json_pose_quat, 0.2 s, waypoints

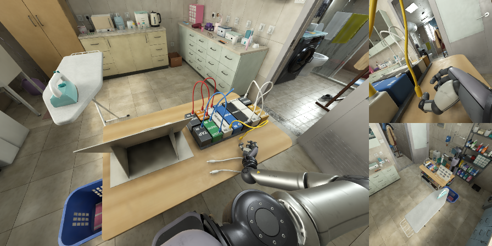R 301 -516 791, 94 -23 -26, -22 -97 5, 14, tips 14 21 91, 14 58 91, 5 37 62, -8 34 55. Base. Head -28 48. Camera 119 -39 1376, 59 -31 -74, -47 -88 0
{"arm": {"position": [0.301, -0.516, 0.791], "rotation": [0.088, 0.790, -0.075, 0.603], "gripper": 0.014, "thumb": [0.014, 0.021, 0.091], "index": [0.014, 0.058, 0.091], "middle": [0.005, 0.037, 0.062], "ring": [-0.008, 0.034, 0.055]}, "base": [0.000, 0.000, 0.000], "head": [-0.488, 0.836]}

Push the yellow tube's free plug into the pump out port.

{"arm": {"position": [0.314, -0.519, 0.788], "rotation": [0.088, 0.790, -0.075, 0.602], "index": [0.014, 0.059, 0.091], "middle": [0.005, 0.036, 0.062]}, "head": [-0.486, 0.836]}
